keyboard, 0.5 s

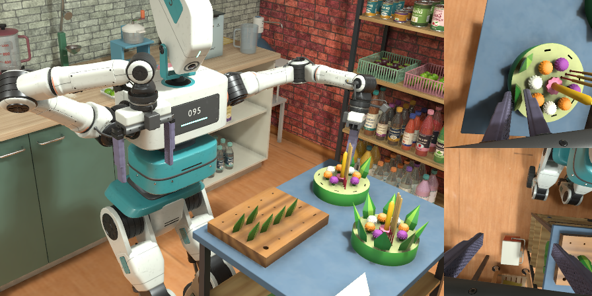R -170 645 1129, 0 100 0, 75 0 66, 128. L 454 833 1549, -11 97 -23, -39 -25 -89, 22. Base. Camera 1752, 1 46 89, 100 -3 0

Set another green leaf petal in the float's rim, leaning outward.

L> d1 r95 w12 i2 q4 l1
